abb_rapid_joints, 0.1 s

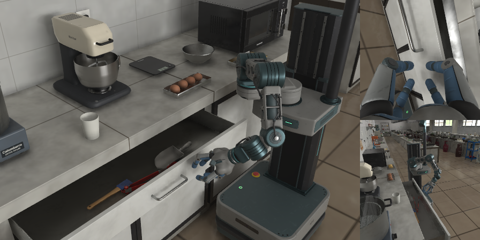R joints 40 -87 66 90 57 37 160, 559 -60 72, 23 -73 -64, -84 -48 25, 48, tips 0 -34 157, 33 0 158, 0 33 157, -33 0 158. Torso joints 518. Camera 1491 689 1024, -63 -58 -52, -68 74 0
MoveAbsJ [40.4,-86.8,66.4,90.1,56.7,36.8,159.7], vmax, fine, tool0;
g_MoveTo 47.8;
Set_thumb [0.0,-33.7,157.1];
Set_index [32.9,0.0,157.6];
Set_middle [0.0,33.1,157.1];
Set_ring [-33.5,0.0,157.6];
Set_torso [518.2];

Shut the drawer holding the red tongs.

MoveAbsJ [42.1,-87.1,65.9,91.3,56.2,35.4,159.6], vmax, fine, tool0;
g_MoveTo 48.2;
Set_thumb [0.0,-33.6,157.6];
Set_index [33.3,0.0,157.7];
Set_middle [0.0,33.7,157.6];
Set_ring [-32.9,0.0,158.0];
